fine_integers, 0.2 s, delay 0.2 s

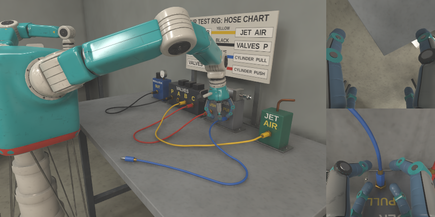R 548 -481 70, 18 -4 -98, 85 50 13, 45, tips 0 -27 123, 27 0 123, 0 31 123, -27 0 123. L 371 326 170, 0 0 -100, 0 -100 0, 126, tips 0 73 123, 73 0 123, 0 -73 123, -73 0 123. Base. Camera -237 -903 385, 70 64 -31, 67 -74 -1
54828,-48096,7000,14797,25667,794,4450,0,-2701,12300,2697,0,12302,0,3089,12304,-2713,0,12304,37067,32637,17001,-31376,-52,21,12610,0,7273,12312,7280,0,12308,0,-7279,12309,-7281,0,12308,0,0,0

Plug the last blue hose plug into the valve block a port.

50189,-48183,11528,14866,25736,810,4045,0,-2685,12296,2737,0,12249,0,2734,12304,-2753,0,12289,37000,32631,17054,-31378,-51,-2,12610,0,7273,12311,7280,0,12308,0,-7279,12309,-7281,0,12308,-4,0,-1
